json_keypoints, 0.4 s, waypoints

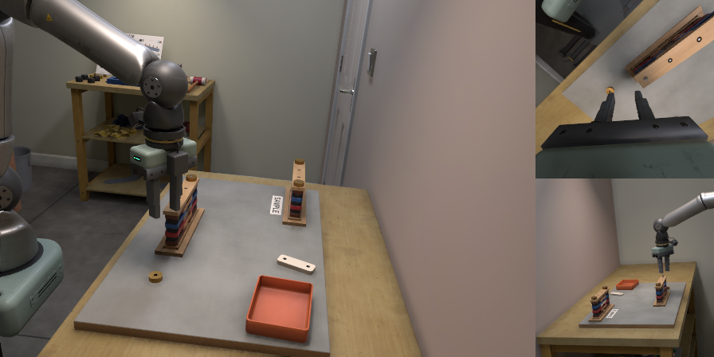R -41 -384 135, -1 0 -100, 81 -58 0, 36. Base. Camera -752 -579 501, 93 2 -38, 5 -99 8
{"arm": {"points": [-40.0, -383.2, 255.3, -63.4, -367.3, 135.4, -18.0, -399.8, 135.3]}, "base": [0.0, 0.0, 0.000]}

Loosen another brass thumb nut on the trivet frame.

{"arm": {"points": [33.7, -386.0, 268.6, 27.8, -358.5, 148.6, 39.1, -413.1, 148.5]}, "base": [-0.3, 0.0, 0.000]}
